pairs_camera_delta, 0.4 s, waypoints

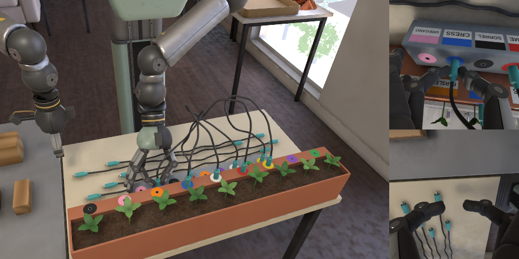R -381 52 873, -8 77 63, -37 -61 70, 24, tips 0 -22 129, 23 103 129, 0 20 131, -23 102 129. L -97 134 816, 6 99 13, 94 -10 32, 6, tips 0 13 143, 23 -79 145, 0 -12 145, -23 -77 145. Base. Camera 711, 7 -76 -64

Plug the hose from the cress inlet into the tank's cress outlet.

R: position x=+0 y=+2 z=+1 rotation rx=+0.1 ry=+0.0 rz=+0.0 grip=+1 thumb thumb_x=+0 thumb_y=+0 thumb_z=+0 index index_x=+0 index_y=+0 index_z=+0 middle middle_x=+0 middle_y=+0 middle_z=-1 ring ring_x=+0 ring_y=-1 ring_z=+0 | L: position x=+0 y=+3 z=+3 rotation rx=+0.6 ry=+0.1 rz=+0.1 grip=-6 thumb thumb_x=+0 thumb_y=-2 thumb_z=-1 index index_x=+0 index_y=+1 index_z=+0 middle middle_x=+0 middle_y=+5 middle_z=-1 ring ring_x=+0 ring_y=+0 ring_z=+0 | base forward=+0 left=+0 turn_left=+0.0
